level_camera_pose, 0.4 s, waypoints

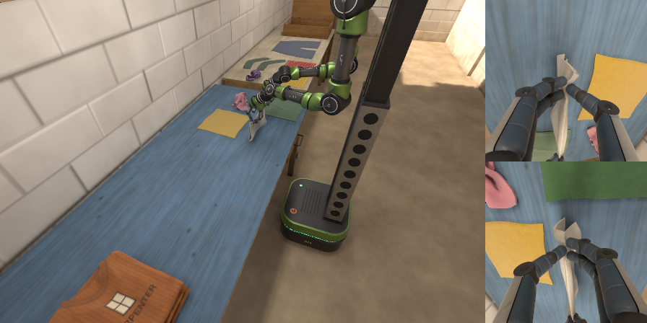R 132 786 1453, -17 98 6, 91 18 -37, 0, tips 0 -8 145, 12 8 147, -12 7 147. L 48 787 1247, -16 98 7, -91 -18 37, 0, tips 0 9 145, 12 -7 147, -12 -8 146. Base. Camera 1725, -1 67 75, 100 2 0
R533697613483598506591518463000t500500500i500500500m500500500 L512697562484598507409482537000t500500500i500500500m500500500 B500500500

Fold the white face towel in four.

R541701610475596510589526464000t500510495i500492497m500491496 L520701559475596510411473536000t500489495i500509496m500507497
